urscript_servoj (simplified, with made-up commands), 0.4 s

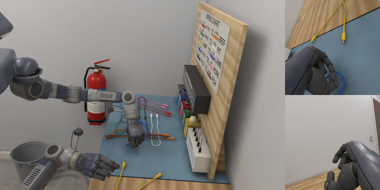R joints 26 19 -85 110 105 88 -70, 491 -74 191, 93 3 -37, 29 -68 68, 11, tips 17 29 106, 18 66 108, 6 43 74, -10 40 66, -21 39 60. L joints 61 64 -77 72 94 -75 -64, 520 290 23, 0 0 -100, -38 92 0, 0, tips 18 -39 108, 19 -52 109, 7 -43 73, -10 -40 65, -21 -39 59. Torso joints 562. Base. Camera 548 -775 786, 1 91 -41, 100 2 7
right: servoj([0.4495, 0.3392, -1.4919, 1.9229, 1.8245, 1.5275, -1.2259])
right: rq_move(226)
right: set_thumb([0.017, 0.029, 0.106])
right: set_index([0.018, 0.066, 0.108])
right: set_middle([0.006, 0.043, 0.074])
right: set_ring([-0.010, 0.040, 0.066])
right: set_little([-0.021, 0.039, 0.060])
left: servoj([1.0612, 1.1147, -1.3426, 1.2499, 1.6389, -1.3150, -1.1186])
left: rq_move(255)
left: set_thumb([0.018, -0.039, 0.108])
left: set_index([0.019, -0.052, 0.109])
left: set_middle([0.007, -0.043, 0.073])
left: set_ring([-0.010, -0.040, 0.065])
left: set_little([-0.021, -0.039, 0.059])
set_torso([0.562])
set_base([0.000, 0.000, 0.0000])

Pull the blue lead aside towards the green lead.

right: servoj([0.4462, 0.3410, -1.4886, 1.9248, 1.8267, 1.5287, -1.2291])
right: set_thumb([0.017, 0.028, 0.106])
right: set_index([0.017, 0.066, 0.108])
left: servoj([1.0591, 1.2504, -1.3007, 1.4565, 1.6358, -1.3302, -0.7622])
left: rq_move(253)
left: set_thumb([0.021, -0.058, 0.095])
left: set_index([0.023, -0.035, 0.096])
left: set_middle([0.007, -0.043, 0.069])
left: set_ring([-0.010, -0.040, 0.061])
left: set_little([-0.020, -0.039, 0.055])
set_torso([0.561])
